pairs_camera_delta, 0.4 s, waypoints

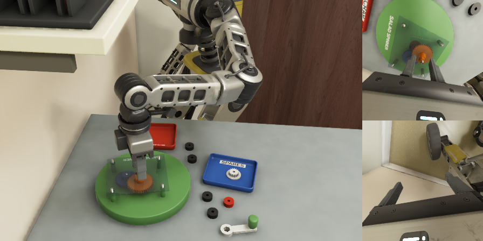R -93 -11 1873, 0 82 58, 45 51 -73, 110. L -98 112 878, 0 82 58, 33 54 -77, 34. Base. Camera 1532, 0 -82 -58

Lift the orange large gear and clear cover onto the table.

R: position x=+0 y=+0 z=+0 | L: position x=+0 y=+15 z=+10 rotation rx=+0.0 ry=-0.4 rz=-0.3
